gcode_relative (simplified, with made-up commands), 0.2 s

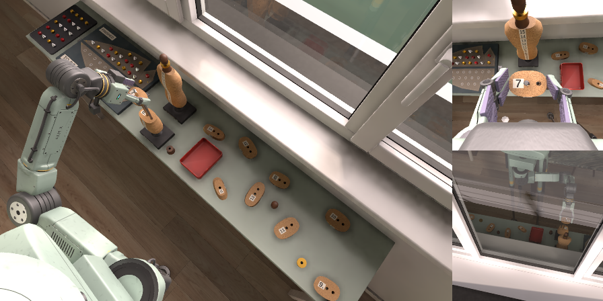R 557 441 281, 52 9 -85, 6 -100 -7, 71. Base. Camera 410 -127 1006, 27 30 -92, 71 -70 -2

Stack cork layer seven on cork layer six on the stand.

G91 G1 X0.0 Y0.1 Z-32.8 A0.0 B0.0 C0.0 S66.1
